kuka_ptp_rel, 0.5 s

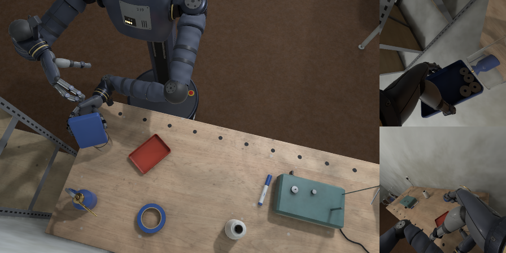R joints 65 30 -25 113 -102 80 -107, 497 -33 400, -17 82 -55, 98 21 0, 96, tips 15 -12 123, 21 106 124, 4 106 125, -13 107 122, -28 104 102. L joints 75 5 -108 97 -27 -92 17, 592 -54 187, 86 50 12, -48 87 -11, 96, tips 16 11 122, 21 -110 121, 4 -110 122, -12 -109 120, -28 -106 100. Torso joints 732. Camera 850 396 1153, -35 -8 -93, -24 97 1

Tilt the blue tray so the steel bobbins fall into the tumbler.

L: PTP_REL {A1 -0.63, A2 -1.46, A3 -2.79, A4 -1.88, A5 -3.85, A6 -1.62, A7 -0.75}
L: GRIP(91.9)
L: SET_thumb({thumb_x 1.5, thumb_y 1.2, thumb_z -0.1})
